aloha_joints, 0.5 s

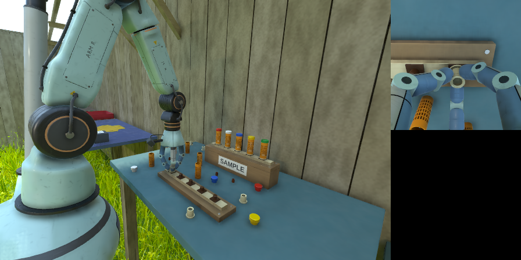R joints -5 8 138 -1 26 -54, 299 25 50, 0 0 -100, 49 87 0, 11, tips 0 -12 145, 14 5 145, -12 8 145. Torso joints 280. Base. Camera -57 -517 346, 64 74 -22, 76 -65 2
[-0.081, 0.148, 2.408, -0.026, 0.459, -0.950, 0.08, 0.000, -0.012, 0.145, 0.014, 0.005, 0.145, -0.012, 0.008, 0.145, 0.280, 0.000, 0.000, 0.000]

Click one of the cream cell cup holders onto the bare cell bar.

[-0.093, 0.112, 2.382, -0.029, 0.524, -0.935, 0.17, 0.000, -0.021, 0.145, 0.021, 0.009, 0.146, -0.018, 0.012, 0.146, 0.280, 0.000, 0.000, 0.000]
